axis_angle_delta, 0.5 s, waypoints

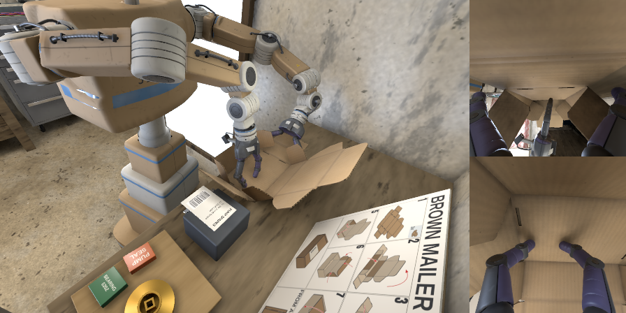R 461 -56 859, 23 -5 -97, 19 98 0, 39, tips 0 -29 146, 0 27 146. L 490 104 847, -15 -72 -68, 98 -20 -1, 126, tips 0 102 126, 0 -102 128. Base. Camera 616 -513 1357, -32 69 -65, 88 47 7

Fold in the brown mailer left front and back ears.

right position: -0.3 -0.1 -1.0; rotation: 0.58 0.81 0.04 0.7; gripper: 4.6; thumb: 0.0 -0.4 0.1; index: 0.0 0.3 0.2
left position: 0.0 -0.4 0.0; rotation: -0.89 -0.15 0.43 0.3; thumb: 0.0 -1.2 1.0; index: 0.0 1.3 0.8
base: 0.0 0.0 0.0
